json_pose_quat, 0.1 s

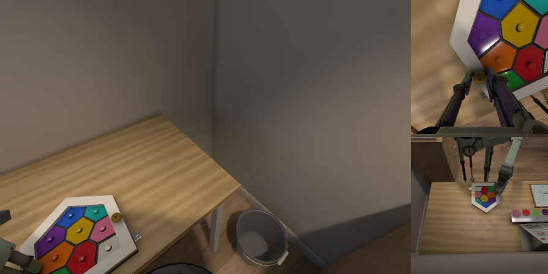R 464 324 46, 0 0 -100, -24 -97 0, 31. Base. Camera 234 -31 530, 70 -27 -66, -36 -93 0
{"arm": {"position": [0.464, 0.324, 0.046], "rotation": [0.001, 0.993, -0.119, -0.002], "gripper": 0.031}, "base": [0.000, 0.000, 0.000]}

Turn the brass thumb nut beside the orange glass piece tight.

{"arm": {"position": [0.464, 0.324, 0.047], "rotation": [0.000, 0.990, 0.143, 0.000]}}
